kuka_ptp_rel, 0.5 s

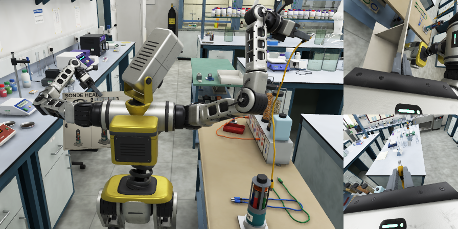R joints 57 142 4 86 72 -102 -153, 25 -606 753, 20 -92 -33, -98 -22 0, 15. L joints 76 59 -50 83 130 -109 150, 415 259 377, -25 -70 -67, -86 -15 48, 3. Torso joints 463. Base. Camera -1054 -159 886, 92 2 -38, 3 -100 2

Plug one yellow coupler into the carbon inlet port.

R: GRIP(0.0)
L: PTP_REL {A1 -0.01, A2 -0.02, A3 0.00, A4 -0.05, A5 -0.02, A6 -0.01, A7 -0.02}
L: GRIP(0.1)
